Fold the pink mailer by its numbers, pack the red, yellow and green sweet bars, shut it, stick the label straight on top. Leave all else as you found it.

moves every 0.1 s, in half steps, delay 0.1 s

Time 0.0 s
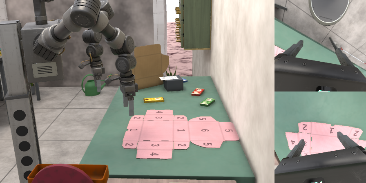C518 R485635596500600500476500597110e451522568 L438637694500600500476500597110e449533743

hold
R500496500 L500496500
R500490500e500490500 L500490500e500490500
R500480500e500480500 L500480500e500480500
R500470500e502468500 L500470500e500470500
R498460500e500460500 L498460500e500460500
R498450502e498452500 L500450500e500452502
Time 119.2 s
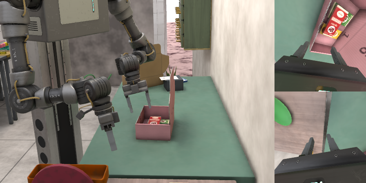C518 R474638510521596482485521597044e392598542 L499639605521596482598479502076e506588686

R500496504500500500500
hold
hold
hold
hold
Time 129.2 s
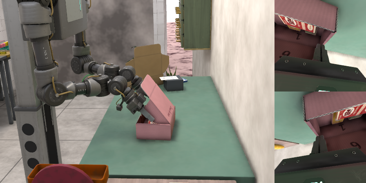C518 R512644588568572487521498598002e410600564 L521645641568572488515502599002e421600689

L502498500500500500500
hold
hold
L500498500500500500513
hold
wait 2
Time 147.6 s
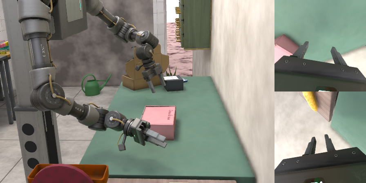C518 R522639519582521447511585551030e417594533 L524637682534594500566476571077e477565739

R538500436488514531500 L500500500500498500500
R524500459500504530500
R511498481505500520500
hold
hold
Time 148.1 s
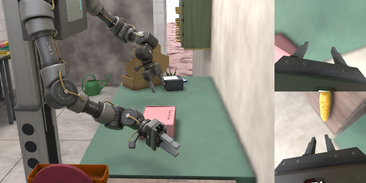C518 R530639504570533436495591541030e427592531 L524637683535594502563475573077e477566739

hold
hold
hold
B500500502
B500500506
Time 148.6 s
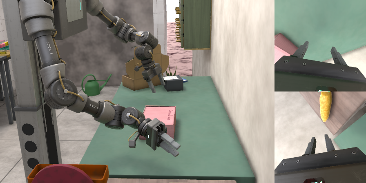C518 R530639505569534436494591542030e427592530 L524637683535594502563475573077e477566739

R500500500 B500500513
L500500502 B501500521
R502500502 L500500504 B501500528
B501500535
B500500541
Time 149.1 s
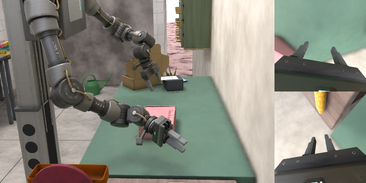C518 R538640514574534441491591541030e433592532 L521637691535594504558475577077e471566744

R500498502 B501500548
B501500554
L498500502 B501500559
B501500564
R500500502500498500500 B502500570
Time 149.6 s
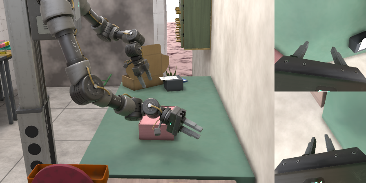C518 R557640542583534456484591539030e450592540 L507637713533594511543475587077e450566755

B502500574
B501500576
B501500580
B502500584
B502500586
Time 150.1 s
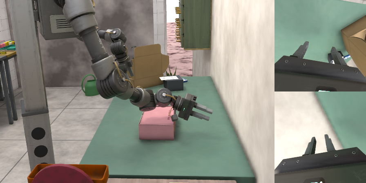C518 R576640589592534481474591533030e472592557 L481637740529594519518475595077e415566765

R500500502 L500500502 B502500589
B502500589
B502500590
B502500590
B502500589
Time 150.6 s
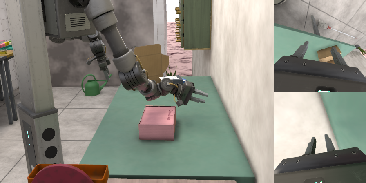C518 R580640647594534511465591523030e492592584 L443637761522594527487475596077e373566764

B502500588
B501500584
B501500584
B502500581
B502500577
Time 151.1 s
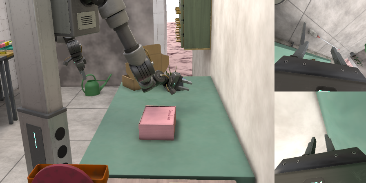C518 R567640702586534539459591511030e501592615 L401637768512594533459475588077e333566750

B502500573
B501500567
R502500498 B501500563
B501500557
L502498498 B501500551
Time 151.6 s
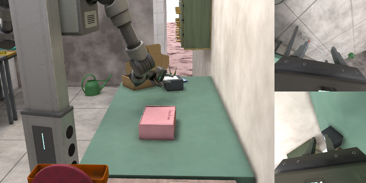C518 R544640742574534559458591501030e502592642 L367637765504594535438475575077e305566730

R500500498 B501500545
R502500498 B501500540
B501500534
B501500526
L502500500 B500500518
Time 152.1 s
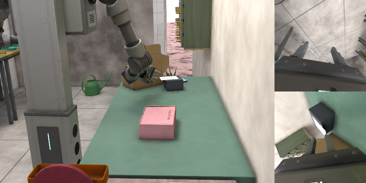C518 R527640762564534569458591495030e499592659 L348637759499594535428475565077e291566714

R502500498 B500500511
R504500498500502500500
hold
R500500500
hold
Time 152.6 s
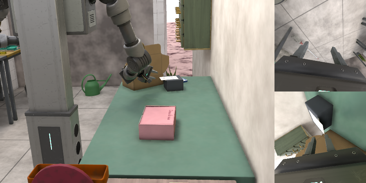C518 R524640765563534570458591494030e498592662 L345637758498594535426475563077e289566710

L500500500
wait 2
R510508507
R517516513500502500500
R529526522
R535530526500504500500
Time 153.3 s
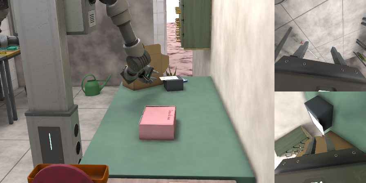C518 R526641767564533569458591494030e498591664 L345637758498594535426475563077e289566710

R535526526
R527516524
R521508519500500502500
R519504517
R517502515
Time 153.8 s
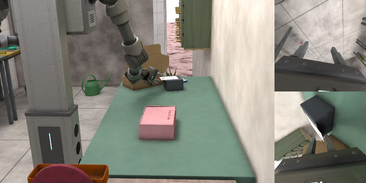C518 R533646772565534569458591495030e495590672 L345637758498594535426475563077e289566710

R515502515
R510502509
hold
hold
hold
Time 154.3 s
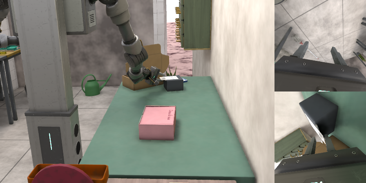C518 R535647775565534569458591495030e494588676 L345637758498594535426475563077e289566710

R500500500500500500470
R500500500
hold
hold
hold
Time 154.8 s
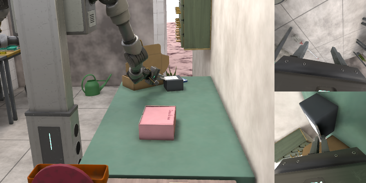C518 R535647775565534569458591495004e495588676 L345637758498594535426475563077e289566710

hold
R498502500
R500494500
R502484500
R504474500500500500500
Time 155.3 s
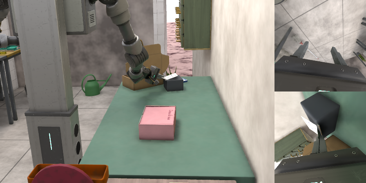C518 R536645775565534569458591495000e495588675 L345637758498594535426475563077e289566710

R506468500500500498500
R508464500500500494500
R508456500500500492500
R504450500501500490500
R500440496503500490500
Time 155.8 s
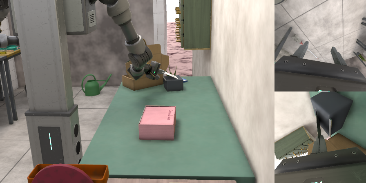C518 R537636775566531569462592495000e500588672 L345637758498594535426475563077e289566710

R491434487503498488500
R476442465503496488500
R464468430502492492500e534504434
R455494403500488498500
R452504391500486500500
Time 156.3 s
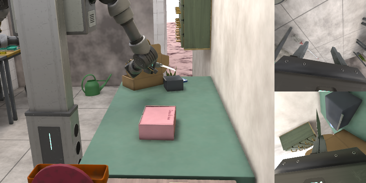C518 R532624766565525571469595495000e507588663 L345637758498594535426475563077e289566710

R452508391489490513500
R452510391470496534500
R452506393457494548500e568464422
R450506393459486550500e595436417
R452506391472476542500
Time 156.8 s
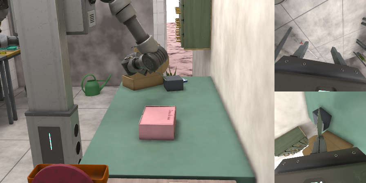C518 R520626739550553568449582474000e518585641 L345637758498594535426475563077e289566710

R454508387486468531500
R450510387501464520500
R446510387514464507500
R444510391526470493500
R448508395537482478500
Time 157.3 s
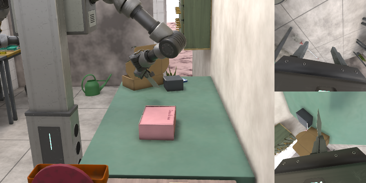C518 R507628712520562576445571456000e537566618 L346637758498594535426475563077e289566710

R459506410542498464500
R472504430543518452500
R482502457534524458500
R489502479519516475500
R496500496507506490500
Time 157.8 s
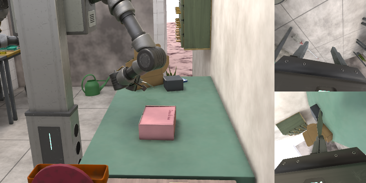C518 R499628695538528588470594483000e512577598 L345637758498594535426475563077e289566710

hold
hold
hold
R500500500 B499500493
B498500482
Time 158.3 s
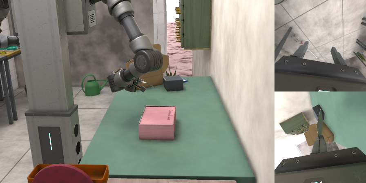C518 R499628694539526588471595485000e509579597 L345637758498594535426475563077e289566710

B496500466
L504498500 B495500454
R502500496 B494500443
B493500434
R500500498 L502500500 B492501426
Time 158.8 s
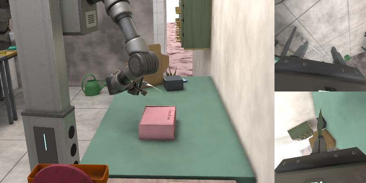C518 R507629677552526581469594489000e503579582 L365637763503594535437475573077e299566722

B491501421
R500500498 B491501421
B491501423
B492501426
B492501431
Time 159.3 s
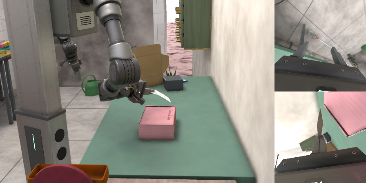C518 R515629641572526564467594498000e485579552 L402637763512594533459475588077e327566742

B493500438
B494500449
L498500500 B496500461
R500500502 B497500474
R500500504 L496500502
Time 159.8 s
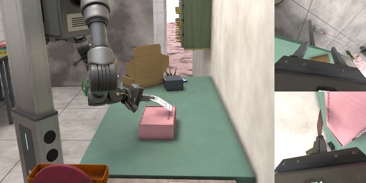C518 R514629616583526549468595504000e466579533 L425637757518594530476475594077e351566751

hold
hold
R500500502
L500500500
hold
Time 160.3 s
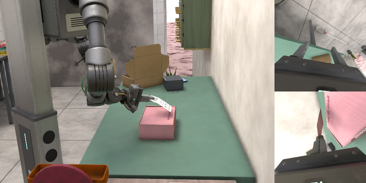C518 R513629616584526548468595505000e464579531 L426637757519594529477475594077e352566752

hold
hold
R498512500
R496526500
R496538502
R494544502
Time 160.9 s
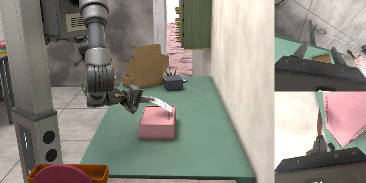C518 R513631616584526548468595505000e463580532 L426637757519594529477475594077e352566752

R492540502
R488534501
R488528501
R490524501
R492520500
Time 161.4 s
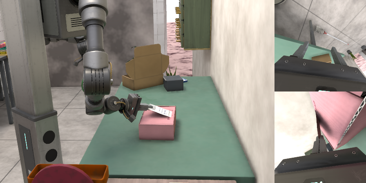C518 R511640616584526548468595505000e460583537 L426637757519594529477475594077e352566752

R494516500
R496510500
hold
hold
R500500500500500500513
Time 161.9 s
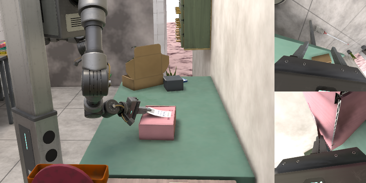C518 R510643616584526548468595505000e458584538 L426637757519594529477475594077e352566752

hold
hold
hold
R498500500
R488500501500500502500
R474498505500500506500
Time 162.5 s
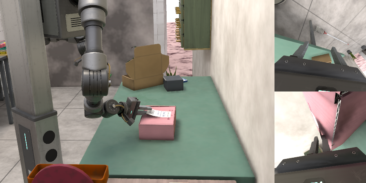C518 R509643616584526548468595505013e458584538 L426637757519594529477475594077e352566752

R464496506495498510500
R470494506489498515500
R492494506471494522500
R516494505454492527500
R532496502452490527500e565484486
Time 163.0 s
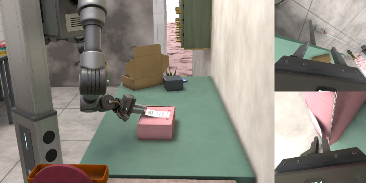C518 R503643617579539547458591496013e458582535 L426637757519594529477475594077e352566752

R534502500463492522500
R532508498479494513500
R528512498
R516518497
R508522498
